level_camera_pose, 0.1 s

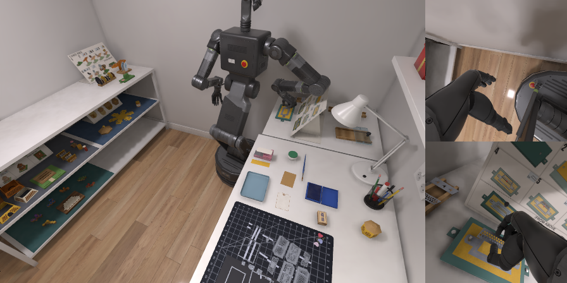R 530 906 1359, 5 99 14, 91 1 -42, 10, tips 18 28 107, 18 63 108, 6 43 69, -10 41 62, -21 40 56. L -1 1022 1655, 16 85 -51, 39 -53 -75, 96, tips 15 12 123, 21 -106 124, 4 -106 125, -13 -107 122, -28 -104 102. Base. Camera 1710, -4 67 74, 100 6 0
R632726590505599514591501458010t500500500i500500500m500500500r500500500l500500500 L500755664516585449539447425096t500500500i500500500m500500500r500500500l500500500 B500500500

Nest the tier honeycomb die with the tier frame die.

R628731587508599514591499458008t500501499i500498499
